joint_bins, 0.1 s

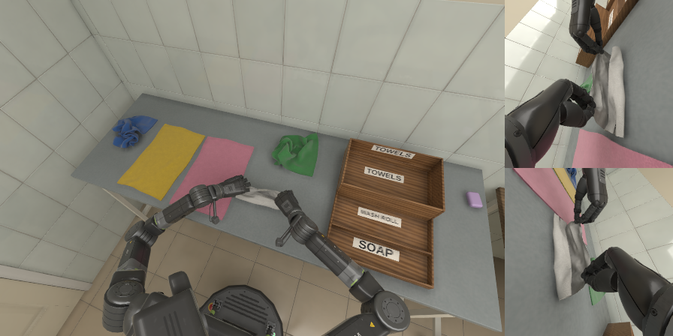R joints 76 47 -80 111 39 -39 13, 558 -87 79, 55 2 -83, 44 85 31, 0, tips 15 50 122, 23 52 126, 3 51 126, -12 47 122, -27 49 110. L joints 47 36 -40 111 44 -56 -17, 560 101 77, 55 -2 -83, -43 85 -31, 0, tips 16 -47 121, 24 -56 125, 5 -53 124, -13 -51 122, -28 -53 109. Torso joints 255. Base. Camera 140 -170 1010, 48 24 -84, 35 -94 -7

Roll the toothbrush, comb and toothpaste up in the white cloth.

123 130 130 133 117 127 132 0 128 128 128 128 128 128 128 128 128 128 128 128 128 128 128 123 130 129 133 122 131 129 0 128 128 128 128 128 128 128 128 128 128 128 128 128 128 128 128 128 128 128
